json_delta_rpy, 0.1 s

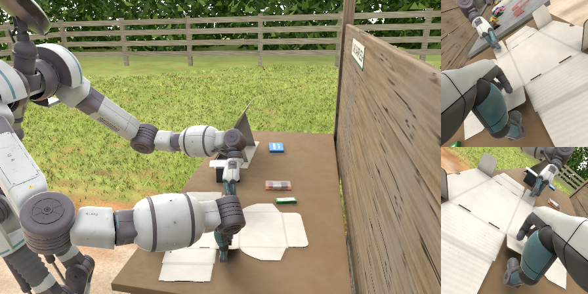R 743 -165 27, -1 6 -100, -5 100 6, 28, tips 24 24 134, 24 92 135, 9 54 93. L 731 188 27, 0 -7 -100, -5 100 -7, 28, tips 24 -25 133, 25 -92 135, 9 -55 93. Base. Camera 864 -1166 758, -11 93 -34, 99 11 -3

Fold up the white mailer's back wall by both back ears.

{"right": {"position": {"x": -0.4, "y": 8.5, "z": -1.0}}, "left": {"position": {"x": 0.8, "y": -10.6, "z": -1.2}}}
